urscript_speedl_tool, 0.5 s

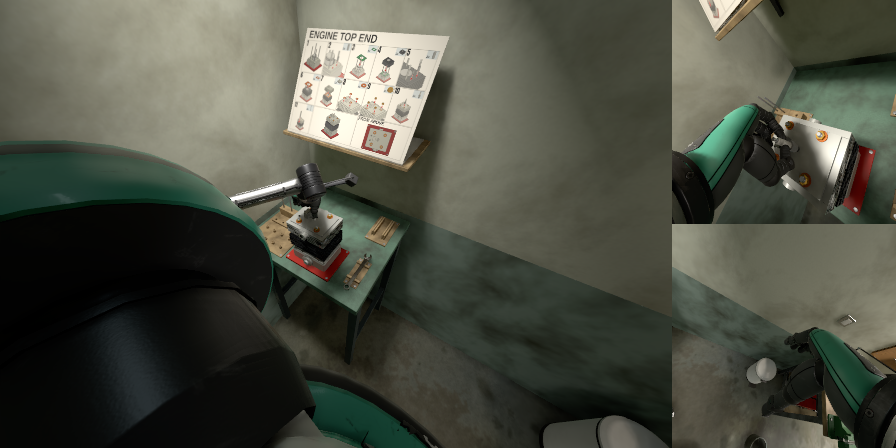R 579 146 -105, 0 100 0, 68 0 73, 96, tips 15 -12 123, 21 106 124, 4 106 125, -13 107 122, -28 104 102. L -74 467 517, -2 100 4, 29 5 -96, 1, tips 18 -35 106, 19 -55 108, 6 -45 62, -10 -43 56, -22 -42 51. Base. Head 43 45. Camera 679, 0 71 71, 100 0 0

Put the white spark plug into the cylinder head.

speedl(in_tool([0.000, 0.000, 0.000, 0.00, 0.00, 0.00]), a=5) # right
rq_move(0) # right
set_thumb([0.000, 0.000, 0.000]) # right
set_index([0.000, 0.000, 0.000]) # right
set_middle([0.000, 0.000, 0.000]) # right
set_ring([0.000, 0.000, 0.000]) # right
set_little([0.000, 0.000, 0.000]) # right
speedl(in_tool([0.001, 0.001, 0.008, 0.00, 0.00, 0.00]), a=5) # left
rq_move(255) # left
set_thumb([-0.002, 0.003, 0.001]) # left
set_index([-0.001, -0.002, 0.001]) # left
set_middle([0.000, 0.001, 0.000]) # left
set_ring([0.000, 0.000, 0.000]) # left
set_little([-0.002, 0.000, 0.000]) # left
set_base([0.000, 0.000, 0.000])
set_head([0.00, 0.00])
